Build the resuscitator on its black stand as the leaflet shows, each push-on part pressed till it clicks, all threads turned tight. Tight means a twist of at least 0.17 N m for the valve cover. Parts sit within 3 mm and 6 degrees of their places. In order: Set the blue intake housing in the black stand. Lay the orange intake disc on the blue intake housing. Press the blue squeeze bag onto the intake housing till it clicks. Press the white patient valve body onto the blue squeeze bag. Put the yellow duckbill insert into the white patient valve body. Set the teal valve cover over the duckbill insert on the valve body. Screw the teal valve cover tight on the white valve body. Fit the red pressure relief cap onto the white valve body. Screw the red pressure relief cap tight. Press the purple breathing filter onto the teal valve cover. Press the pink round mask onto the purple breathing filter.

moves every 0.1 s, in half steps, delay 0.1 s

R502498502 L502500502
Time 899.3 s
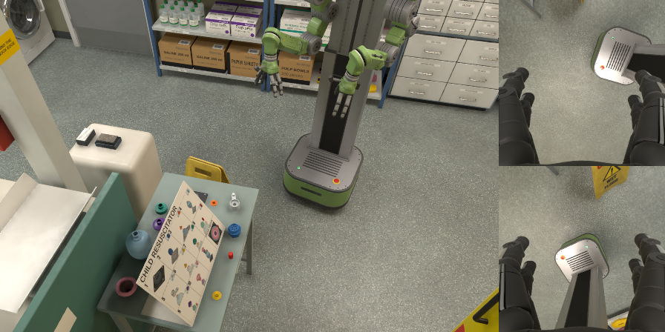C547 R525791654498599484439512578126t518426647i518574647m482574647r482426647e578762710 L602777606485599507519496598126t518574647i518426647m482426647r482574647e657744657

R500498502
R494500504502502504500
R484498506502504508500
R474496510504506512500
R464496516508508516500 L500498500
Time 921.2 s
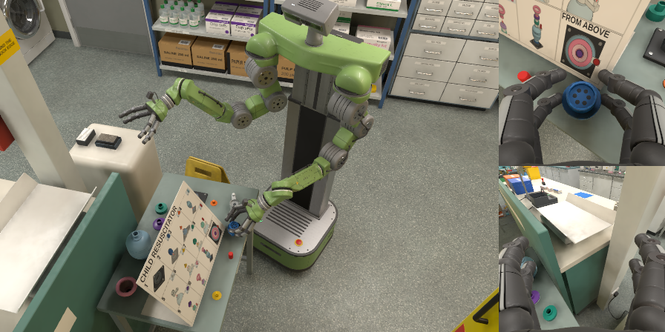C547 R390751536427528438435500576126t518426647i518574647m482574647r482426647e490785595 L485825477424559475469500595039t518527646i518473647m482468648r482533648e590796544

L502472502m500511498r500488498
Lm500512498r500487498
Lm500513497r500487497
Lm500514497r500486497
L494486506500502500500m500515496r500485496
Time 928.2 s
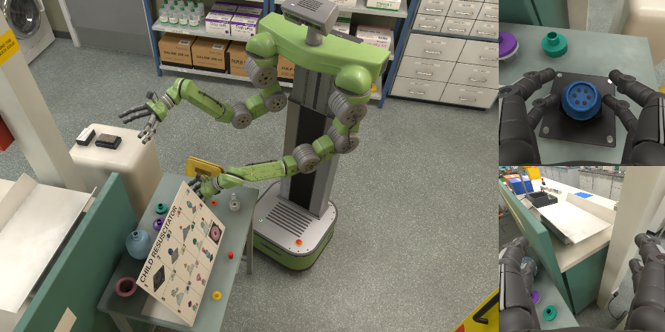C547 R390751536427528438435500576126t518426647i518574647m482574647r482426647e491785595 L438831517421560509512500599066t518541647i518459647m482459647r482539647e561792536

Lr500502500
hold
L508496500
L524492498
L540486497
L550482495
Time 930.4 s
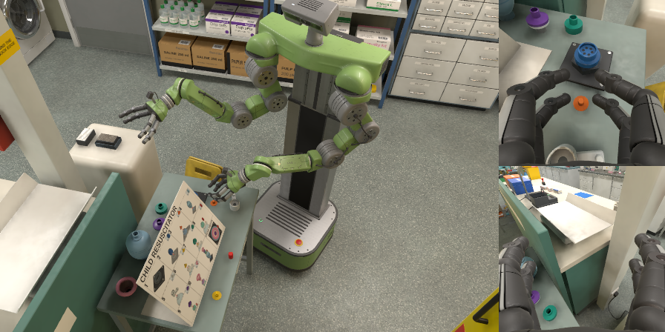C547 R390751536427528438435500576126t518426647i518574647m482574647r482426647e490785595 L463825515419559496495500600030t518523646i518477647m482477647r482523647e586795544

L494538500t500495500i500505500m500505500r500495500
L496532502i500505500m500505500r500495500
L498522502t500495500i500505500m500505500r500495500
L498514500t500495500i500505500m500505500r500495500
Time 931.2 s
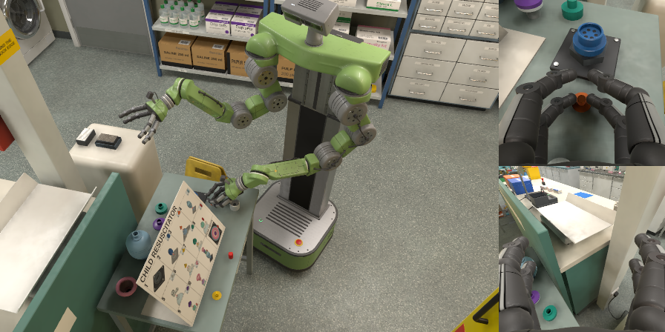C547 R390751536427528438435500576126t518426647i518574647m482574647r482426647e490785595 L461835515419559496495500600010t518513646i518487647m482487647r482513647e585797544

Lt500495500i500505500m500501500r500500499
Lt500495500i500505500m500500499r500500499
L502500500t500495500i500505500
Lt500499499i500504498m500507498r500493498
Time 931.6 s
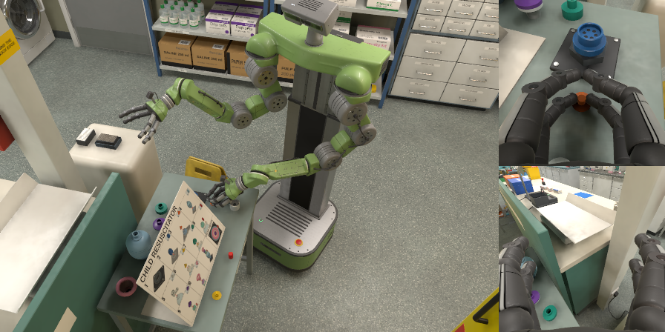C547 R390751536427528438435500576126t518426647i518574647m482574647r482426647e490785595 L461835515419559496495500600000t518507647i518492647m482487647r482513647e585797544

Lt500496497i500509495m500512496r500488496
L502496502t500499498i500504497m500508498r500492498
L502492502
L502486500
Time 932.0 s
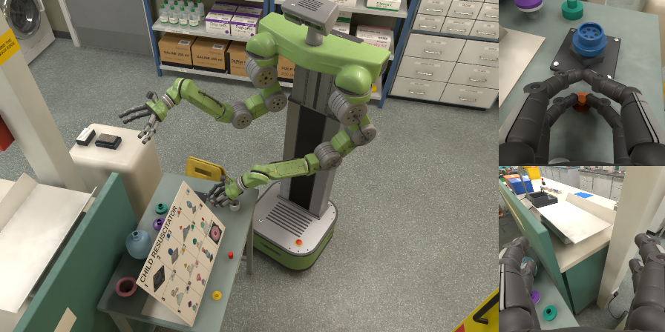C547 R390751536427528438435500576126t518426647i518574647m482574647r482426647e490785595 L461835515419559496495500600000t518507646i518494646m482488647r482512647e585797544

L502476500
L502464500
L502452500
L502452500
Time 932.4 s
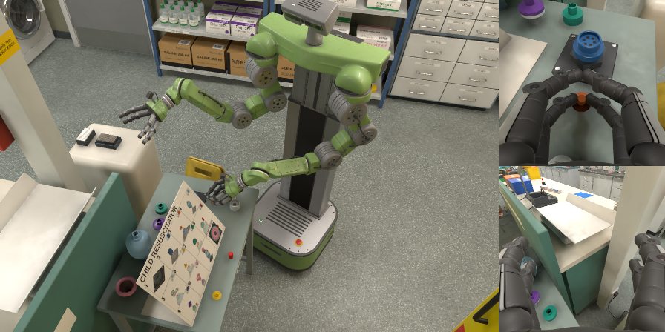C547 R390751536427528438435500576126t518426647i518574647m482574647r482426647e490785595 L461829515419559496495500600000t518507646i518494646m482488647r482512647e585795543

L502468500
hold
hold
L490482502e488502498
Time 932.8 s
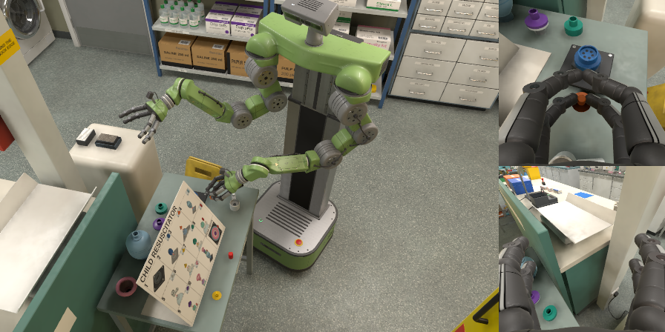C547 R390751536427528438435500576126t518426647i518574647m482574647r482426647e490785595 L461824515419559496495500600000t518507646i518494646m482488647r482512647e584794543

L476464504
L458458505500500502500
L444462505
L438470505
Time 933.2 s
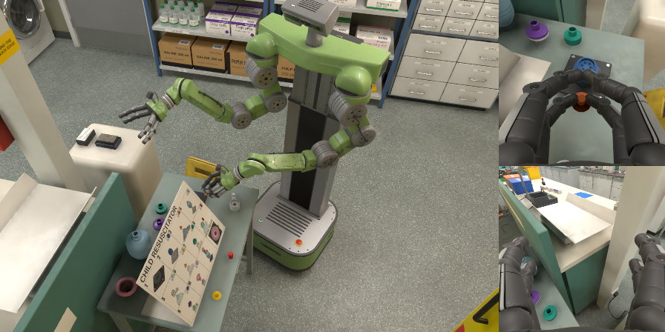C547 R390751536427528438435500576126t518426647i518574647m482574647r482426647e490785595 L454817516419558496495500600000t518507646i518494646m482488647r482512647e576792541

L438478505500500502500
L446492505
L458504503
L472516502
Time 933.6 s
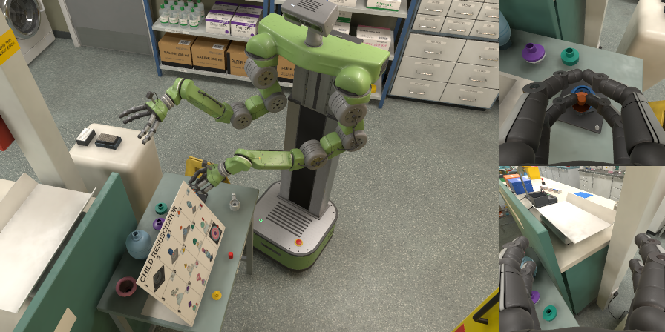C547 R390751536427528438435500576126t518426647i518574647m482574647r482426647e490785595 L441814517419558496495500600000t518507646i518494646m482488647r482512647e565790539

L486518500
R504498500 L496514500
hold
hold
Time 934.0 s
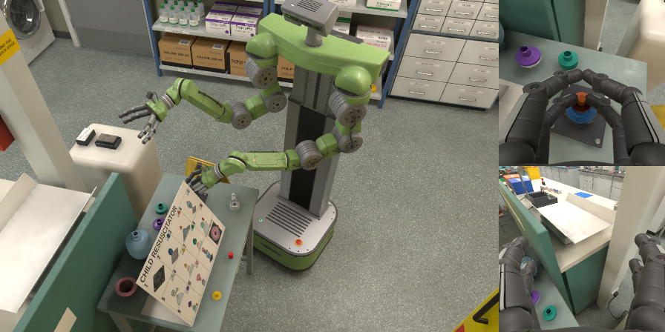C547 R390751536427528438435500576126t518426647i518574647m482574647r482426647e490785595 L438818517418558496495500600000t518507646i518494646m482488647r482512647e563790539

hold
L504508500
L504516502
L504518502
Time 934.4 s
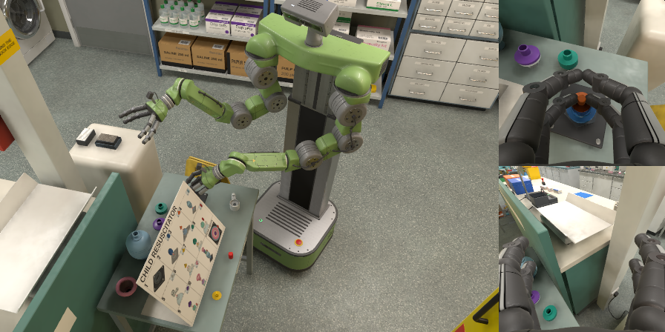C547 R390751536427528438435500576126t518426647i518574647m482574647r482426647e490785595 L438820517418558496495500600000t518507646i518494646m482488647r482512647e564791539

L502514500
L502512500
L502510500
hold
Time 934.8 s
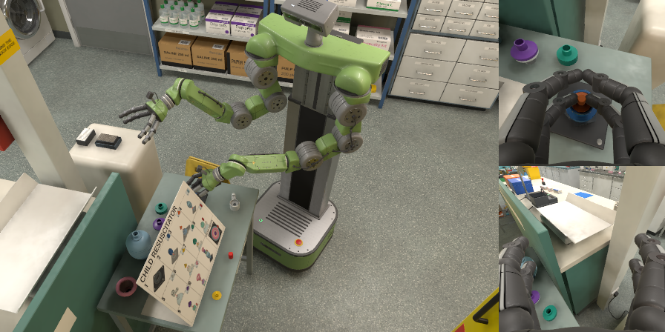C547 R390751536427528438435500576126t518426647i518574647m482574647r482426647e490785595 L438823517418558496495500600000t518507646i518494646m482488647r482512647e564792539

hold
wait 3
L504496500t500502500i500499499m500503498r500497498
L502492500t500508500i500492500m500497499r500503499
L502492500t500512501i500487501m500492500r500507500
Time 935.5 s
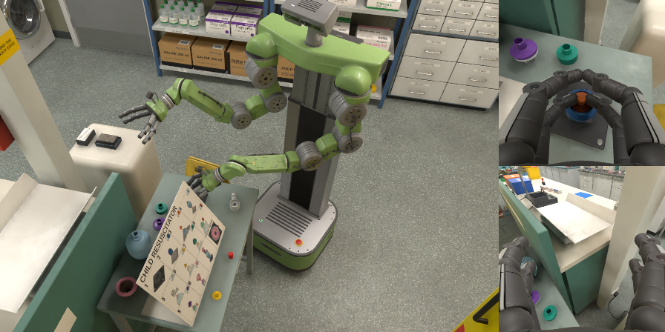C547 R390751536427528438435500576126t518426647i518574647m482574647r482426647e490785595 L438822517418558496495500600000t518508646i518493645m482488647r482512647e564792539

L502494502t500511501i500488501m500492500r500508500
Li500492501
Lr500503500
Lm500499500
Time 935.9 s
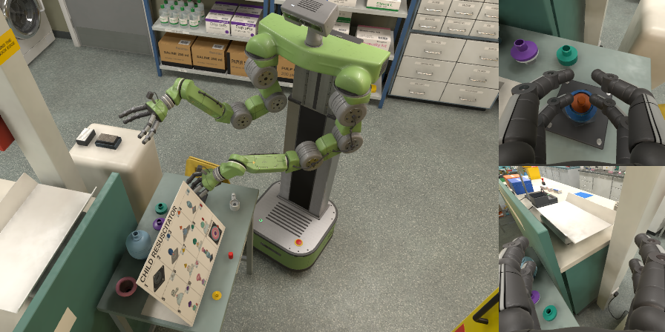C547 R390751536427528438435500576126t518426647i518574647m482574647r482426647e490785595 L438822517418558496495500600023t518520647i518481646m482480647r482520647e564791539

R504498498t500503500i500497500m500497500r500503500 L502496500
R512504486502492496500t500505500i500495500m500495500r500505500 L502486500
R520512470506486492500 L502474500
R529530454510478490500t500504500i500496500m500496500r500504500 L504466500
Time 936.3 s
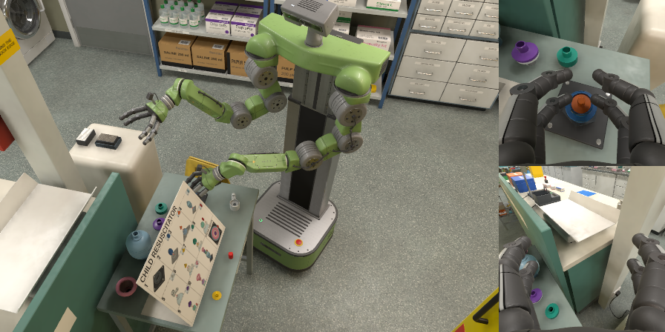C547 R392753532431531435432500573123t518431647i518569647m482569647r482431647e490784595 L438819517418558496495500600024t518520647i518480646m482480647r482520647e564791539

R533550440512474488500t500503500i500496500m500496500r500504500 L506458498
R535562430514472488500t500503500 L518444486
R533564426514472488500t500503501i500494501m500494501r500506501 L532430470500498500500
R531564424514472490500t500519503i500471503m500471503r500529503 L549424459500492500500
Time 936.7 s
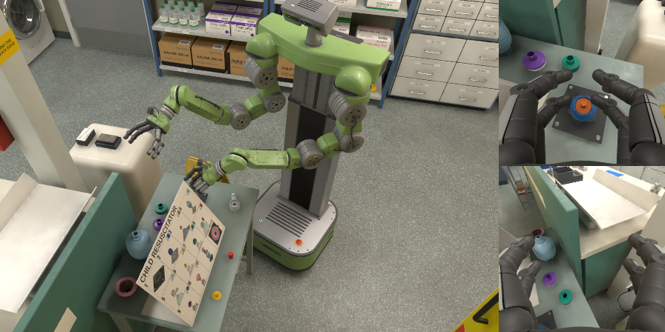C547 R399766518448543427419500558115t518434647i518565647m482565647r482435647e488784592 L441808514418558495494500600024t518520647i518480647m482480647r482520647e565788538

R529564422514474492500t500501501i500497501m500497501r500503501 L557422453500488502500
R527564420510482494500t500514501i500479501m500479501r500521501 L561424451500488504500
R523564420506488496500t500490497i500516497m500516497r500484497 L563428447498486504500
R521566420i500513497m500513497r500487497 L565430445498484504500
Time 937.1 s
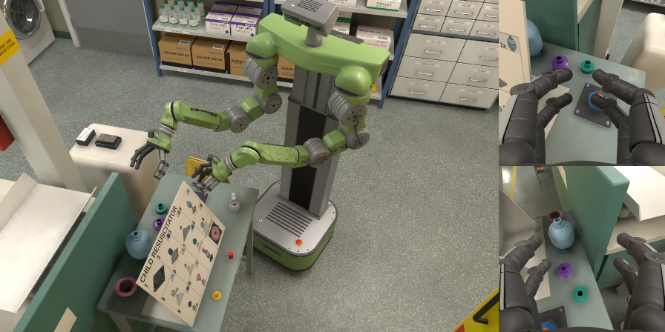C547 R405780501461551424411500546087t518445649i518548649m482548649r482452649e486784586 L454792503418556488485500599024t518520647i518480647m482480647r482520647e572785538

R519564418e502508486 L567432445500484504500e524500496
R515564418500500500500e506498486 L569436445500482506500e518506494
R511564420e502492486 L569438443498482506500e514508494
R505560428 L569440441498482504500e512504492
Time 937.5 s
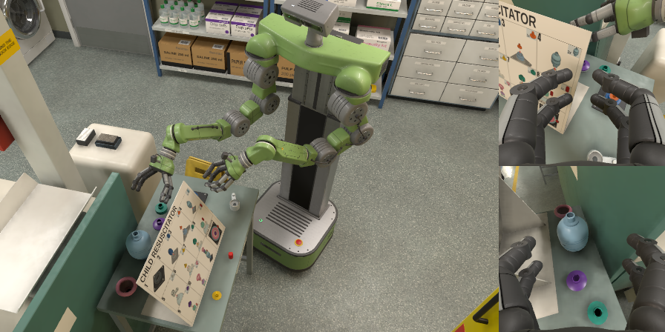C547 R408795483462552424411500545114t518435646i518565647m482565647r482435647e487784580 L468778491418552477473500596024t518520647i518480647m482480647r482520647e577786537

R501556434e492504480 L571442441498482504500e510500492
R495550446 L571442441498480504500
R491542456 L573442443498480506500
R490532470 L575448441498480506500
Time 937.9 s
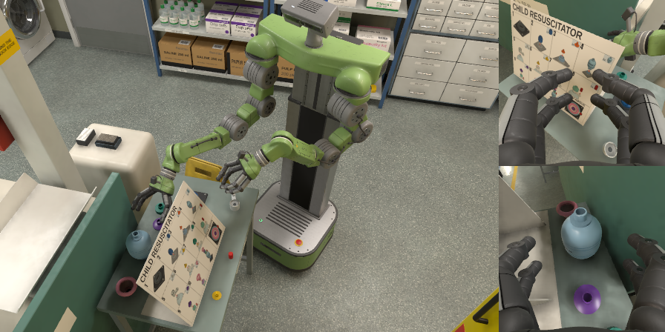C547 R407806471462552424411500545114t518435646i518565647m482565647r482435647e484784574 L483766478420549465460500592024t518520647i518480647m482480647r482520647e580785536

R490524482 L573450441498480504500
R492512492 L575450439496478504500
R498502498 L575454439496478506500
L577456439496478506500
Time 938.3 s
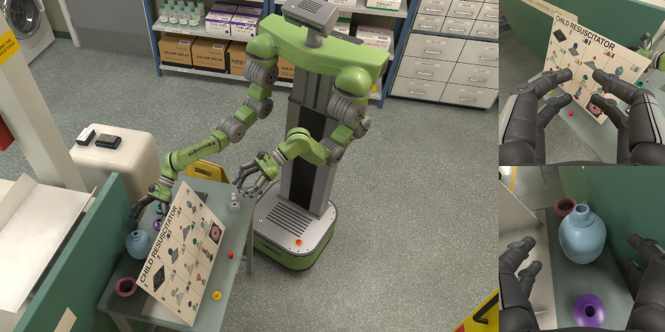C547 R406810468462552424411500545114t518435646i518565647m482565647r482435647e483784571 L499756465424545453447500585024t518520647i518480647m482480647r482520647e583782535

R502498502 L577458439496478504500
L579462439496478504500
L579466439496478504500
L579466437496478504500
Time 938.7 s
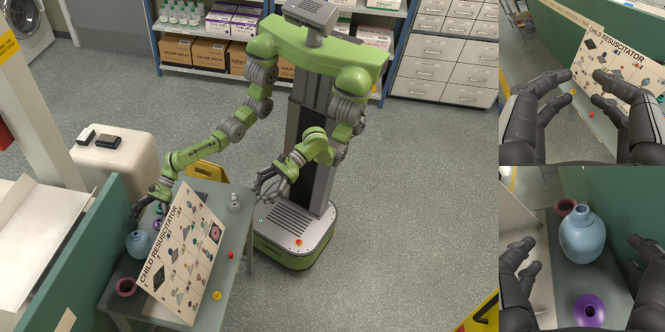C547 R406810468461552424411500545114t518435646i518565647m482565647r482435647e483785572 L516747451431541440435500576024t518520647i518480647m482480647r482520647e585780532

L579470437496478504500
L581476437494476504500
L583478437494476506500
L583482437494478504500
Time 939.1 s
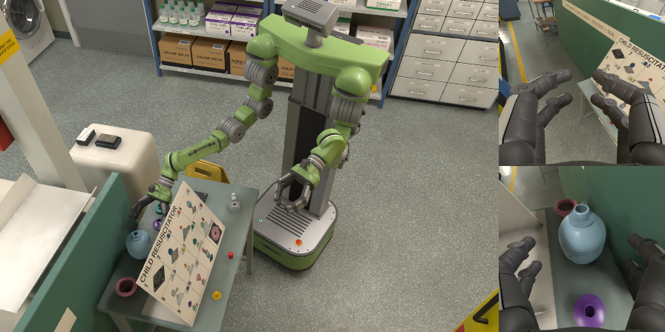C547 R406810468461552424411500545114t518435646i518565647m482565647r482435647e483785572 L533742437440537429423500564024t518520647i518480647m482480647r482520647e587778528

L583488437494478504500
L585496435494478504500
L585502435494478504500
L583510437494480502500
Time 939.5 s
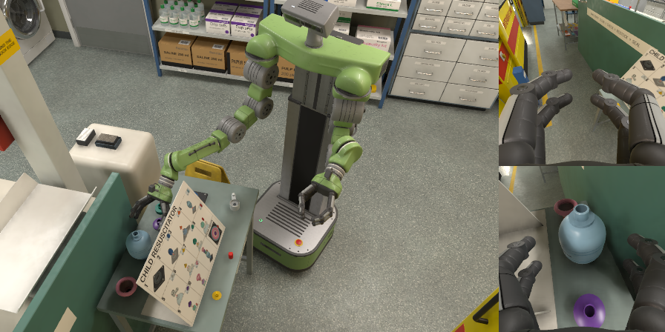C547 R406810468461552424411500545114t518435646i518565647m482565647r482435647e483785572 L551741423451532419414500552024t518520647i518480647m482480647r482520647e590778524

L579520441494480502500
L571530449494482502500
L561536459496484502500
L546540471496486502500
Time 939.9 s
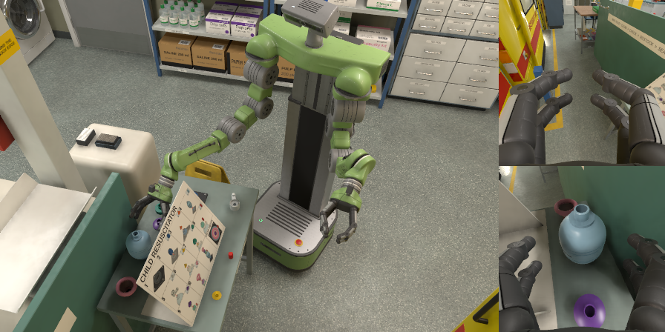C547 R406810468461552424411500545114t518435646i518565647m482565647r482435647e483785572 L567747411461529413409500541024t518520647i518480647m482480647r482520647e593781522

L530540480496488502500
L516526490
hold
hold
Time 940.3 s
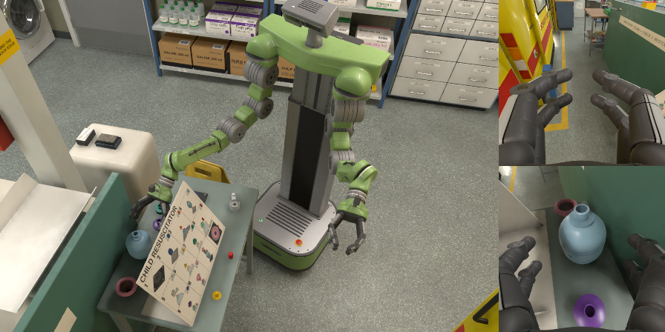C547 R406810468461552424411500545114t518435646i518565647m482565647r482435647e483785572 L571752408465527410407500536024t518520647i518480647m482480647r482520647e594785523

hold
hold
hold
R498498502 L498500504
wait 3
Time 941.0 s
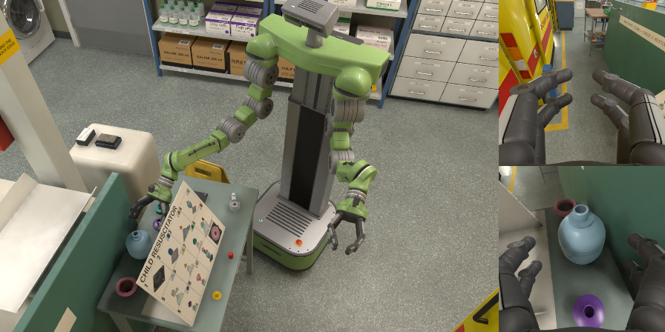C547 R405810468461552424411500545114t518435646i518565647m482565647r482435647e483784571 L571752408465527410407500536024t518520647i518480647m482480647r482520647e594785524

R498508494
R494518486
R488526476500500502500
R484530470
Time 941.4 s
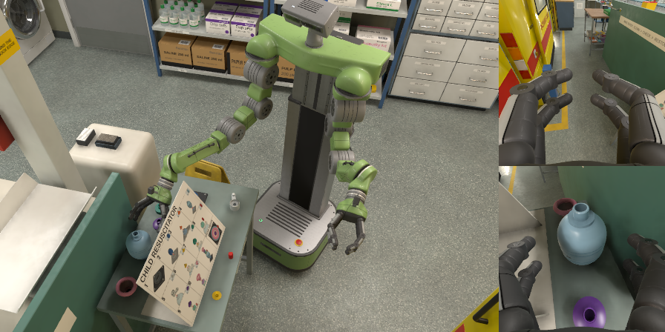C547 R404812465461552424411500545114t518435646i518565647m482565647r482435647e481784569 L571752408465527410407500536024t518520647i518480647m482480647r482520647e594785524

R482536466
R482536464
R482534466
R484528472t500505500i500497500m500497500r500503500
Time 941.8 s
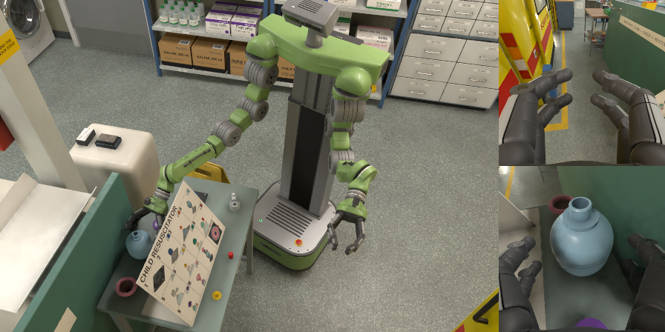C547 R400820457461552424411500545114t518435646i518565647m482565647r482435647e476782562 L571752408465527410407500536024t518520647i518480647m482480647r482520647e594785524

R488522480t500507500i500495500m500495500r500505500
R492514486i500495500m500495500r500505500
R498506494i500495500m500495500r500505500
Ri500495500m500495500r500505500
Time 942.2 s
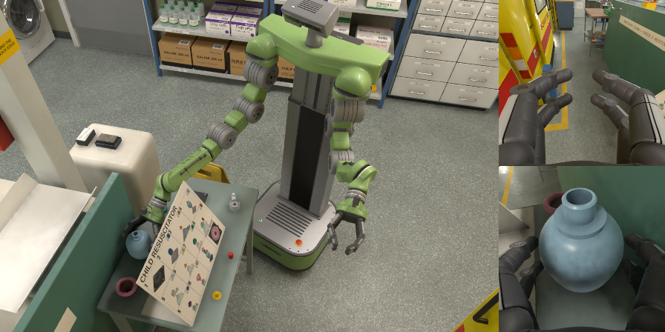C547 R398825453461551424411500545103t518441646i518560647m482560647r482440647e473781558 L571752408465527410407500536024t518520647i518480647m482480647r482520647e594785524

Rt500501500i500495500m500495500r500505500
Rt500502500i500495500m500495500r500505500
Rt500503500i500495500m500495500r500505500
Rt500503500i500495500m500495500r500505500
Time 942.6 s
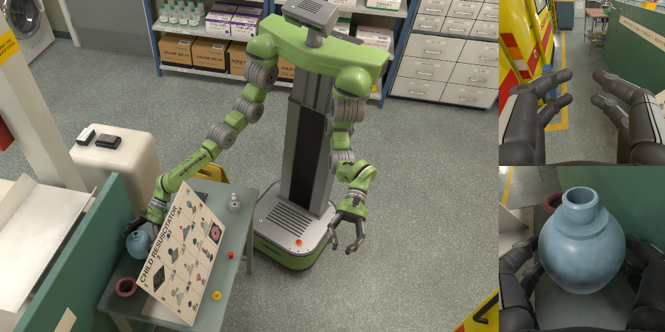C547 R398825453461551424411500545096t518443646i518555647m482555647r482445647e473781558 L571752408465527410407500536024t518520647i518480647m482480647r482520647e594785524

Rt500504500i500495500m500495500r500505500
R500498502t500504500i500495500m500495500r500505500
Rt500504500i500495500m500495500r500501500
Rt500504500i500499500m500499500
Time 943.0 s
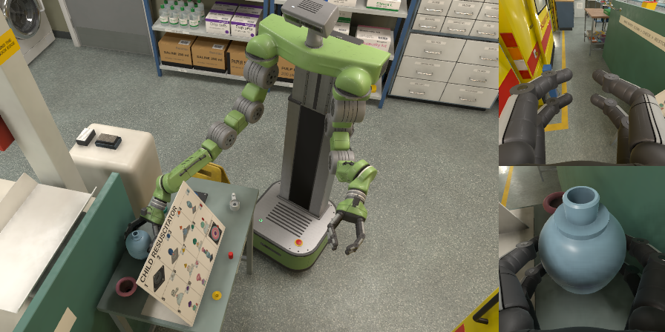C547 R398825453461551424411500545087t518447646i518550646m482550646r482449646e473781558 L571752408465527410407500536024t518520647i518480647m482480647r482520647e594785524

Rt500504500
Rt500502500i500494500m500495500r500506500
Rt500509501i500483500m500483500r500517500
Rt500516499i500472497m500472497r500527498
R502494502t500519499i500471496m500471496r500529497
R502488502i500472497
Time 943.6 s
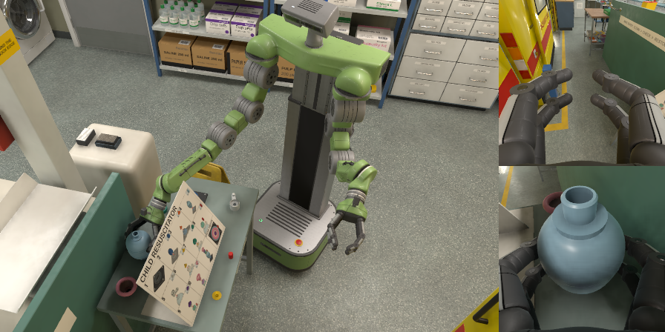C547 R398825453461552424411500545082t518450647i518547647m482547647r482450646e473781558 L571752408465527410407500536024t518520647i518480647m482480647r482520647e594785524

R500476500m500473497r500529497
R500464502
R502450502
R502448502
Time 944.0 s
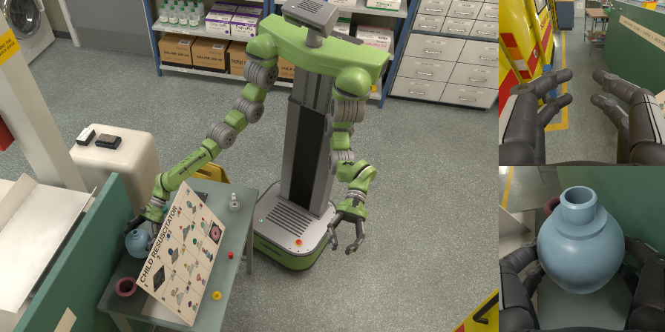C547 R398820453461552424411499545081t519450646i518547647m482546646r482450646e474779559 L571752408465527410407500536024t518520647i518480647m482480647r482520647e594785524

R502462502
hold
R500498502
hold
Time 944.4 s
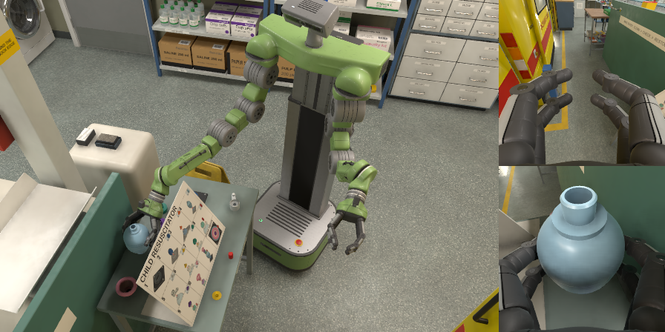C547 R398814453461552424411499545081t519450646i518547647m482546647r482450646e474777559 L571752408465527410407500536024t518520647i518480647m482480647r482520647e594785524

R502496504
R510492518
R518486534500498500500
R527480554500490500500
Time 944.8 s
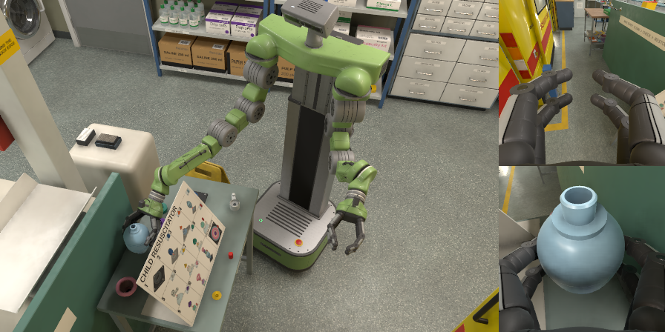C547 R399813455461552424411500545081t519450646i518547647m482546647r482450646e476779562 L571753408465527410407500536024t518520647i518480647m482480647r482520647e594785524

R537476570500482500500
R545472583500472500500
R551468591500466500500
R555468593500462500500
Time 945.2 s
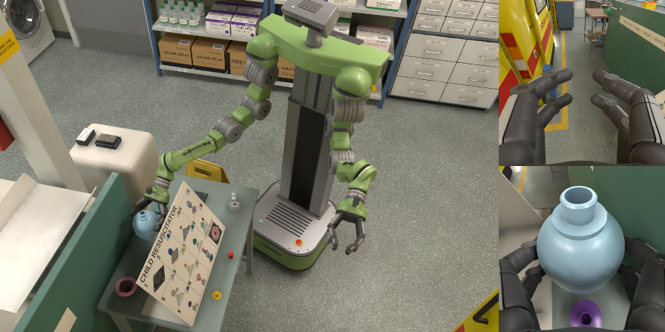C547 R407808470473552419405499532081t519450646i518547647m482546647r482450646e482784575 L571752408465527410407500536024t518520647i518480647m482480647r482520647e594785524

R555472589500460500500
R555474587500458498500
R555474587500458498500
R557478589500458500500
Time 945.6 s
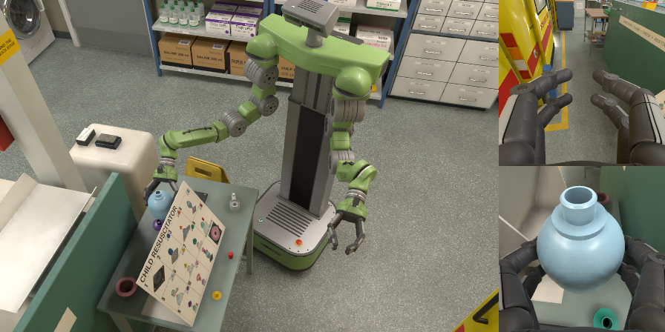C547 R419803489496552415400499504081t519450646i518547647m482546647r482450646e485785586 L571752408465527410407500536024t518520647i518480647m482480647r482520647e594785524

R557482589500460500500
R555488585500462498500 L502498502
R551494579502464498500
R545504569502470500500
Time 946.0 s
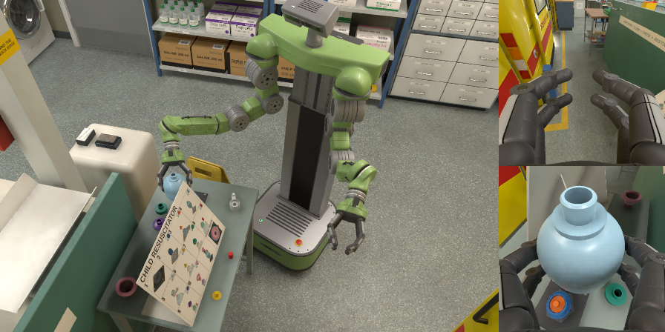C547 R431799507519552417403499477081t519450646i518547647m482546647r482450646e488784592 L571752408465527410407500536024t518520647i518480647m482480647r482520647e594785524

R537514554500476500500
R526524536500482500500
R514528520500486498500
R506518510
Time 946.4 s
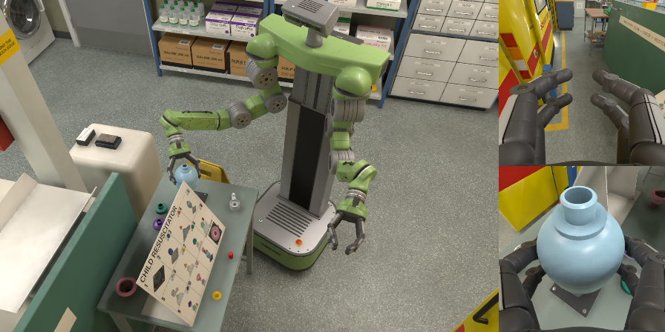C547 R438803517531552421407499463081t519450646i518547647m482546647r482450646e489784595 L571752408465527410407500536024t518520647i518480647m482480647r482520647e594785523

R502504504
hold
hold
R504506502
R504516502
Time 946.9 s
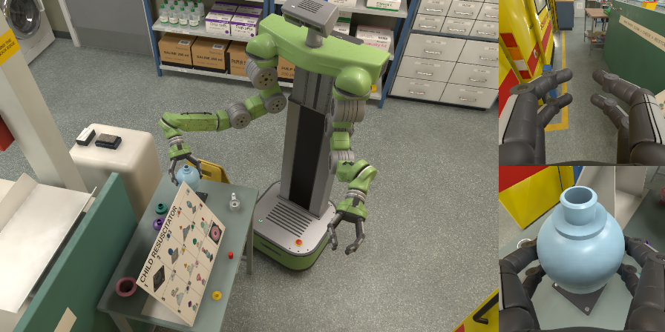C547 R439805518533552421408499461081t519450646i518547647m482546647r482450646e489784595 L571752408465527410407500536024t518520647i518480647m482480647r482520647e594785524

R502526502
R502530502
R502524502
R502516502
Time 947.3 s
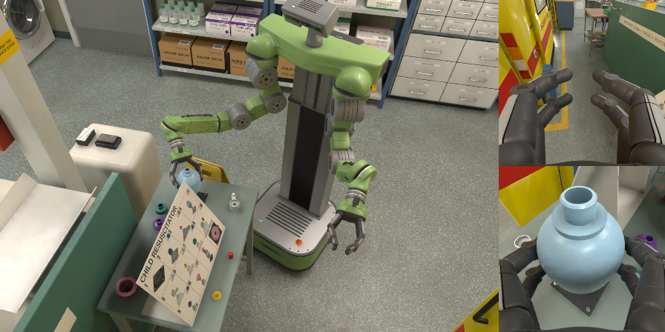C547 R439811518533552421408499461081t519450646i518547647m482546647r482450646e490786595 L571752408465527410407500536024t518520647i518480647m482480647r482520647e594785523

R500510502
R500510502
R502510502
R502510500
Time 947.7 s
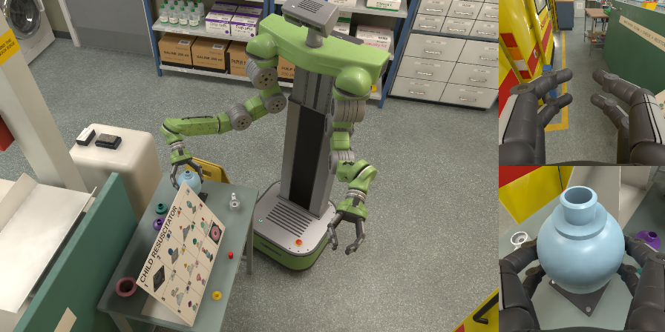C547 R439814518533552421408499461081t519450646i518547647m482546647r482450646e490787595 L571752408465527410407500536024t518520647i518480647m482480647r482520647e594785524

R502510500
R500510502
hold
R502508502
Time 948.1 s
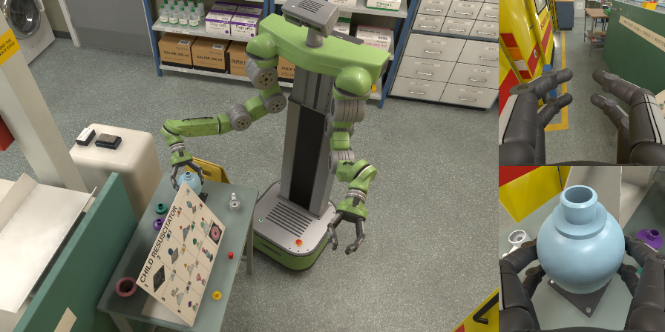C547 R439815518533552421408499461081t519450646i518547647m482546647r482450646e490788595 L571752408465527410407500536024t518520647i518480647m482480647r482520647e594785524

hold
hold
R502510502t499523498i500467495m500468495r500535496
Rt500535494i500452487m500452487r500551488
Rt500537493i500449485m500450485r500554486
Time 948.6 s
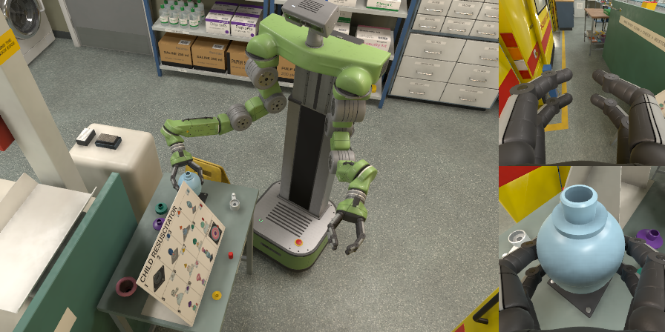C547 R439815518533552421408499461080t519451646i518547646m482546646r482451646e490788595 L571752408465527410407500536024t518520647i518480647m482480647r482520647e594785523

R502512502i500448484m500449484r500554485
R502518502
R502524502502500500500
R502532502
R502540502
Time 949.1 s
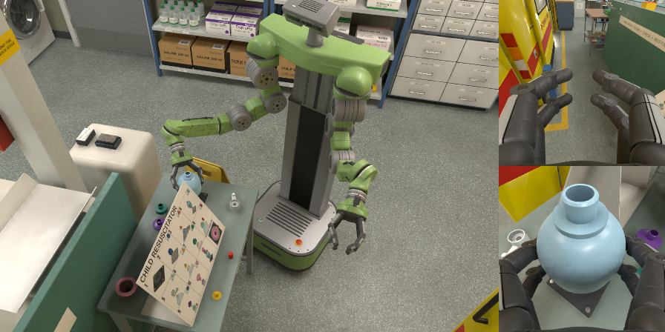C547 R439815518533551421408498461080t520451646i518547646m482546646r482451646e490788595 L571752408465527410407500536024t518520647i518480647m482480647r482520647e594785523

R502548502
R502552502
R502554502
hold
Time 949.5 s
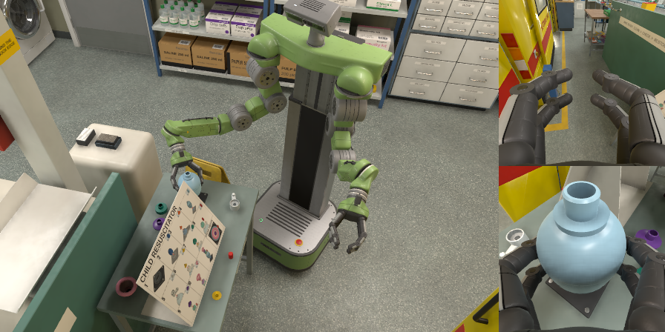C547 R439816518532551420408497461080t521451646i518547646m482545646r482451646e489788595 L572752409465527410407499536024t518520647i518480647m482480647r482520647e594785524

R504552500
hold
R504550500
R504538500
